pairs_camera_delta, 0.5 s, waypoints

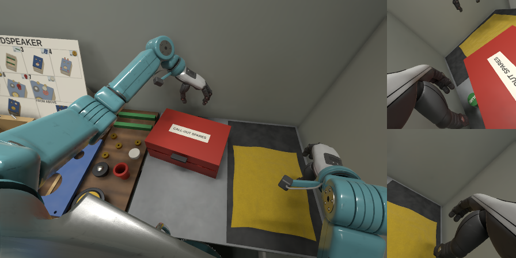R 300 103 468, 12 43 90, 48 -82 32, 65, tips 15 7 124, 21 87 126, 4 87 125. L 4 -108 663, 0 58 81, -100 -3 2, 60, tips 15 -9 125, 21 -84 126, 4 -84 125. Base. Head 24 53. Camera 618, 0 -61 -79

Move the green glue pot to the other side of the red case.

R: position x=+0 y=+0 z=+0 grip=+1 thumb thumb_x=+0 thumb_y=+0 thumb_z=+0 index index_x=+0 index_y=+0 index_z=+0 | L: position x=+39 y=+49 z=+53 rotation rx=-1.8 ry=+3.2 rz=+4.3 grip=+1 thumb thumb_x=+0 thumb_y=+0 thumb_z=+0 index index_x=+0 index_y=+0 index_z=+0 middle middle_x=+0 middle_y=+0 middle_z=+0 | base forward=+0 left=+0 turn_left=+0.0 | head pan=-0.1 tilt=+0.0
